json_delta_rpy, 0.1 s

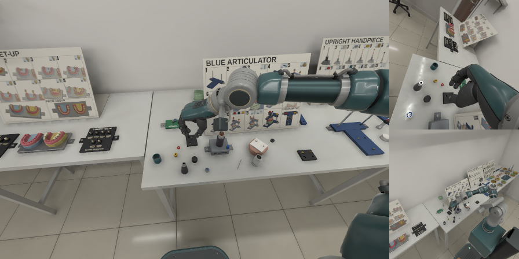R 455 -34 128, 3 5 -100, 43 90 6, 16, tips 15 31 124, 24 62 125, 7 63 125, -10 40 66, -22 39 59. Base. Head -6 49. Camera 130 -11 518, 65 -6 -75, -10 -100 0

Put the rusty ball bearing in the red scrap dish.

{"arm": {"position": {"x": 1.8, "y": -14.9, "z": 12.9}}}
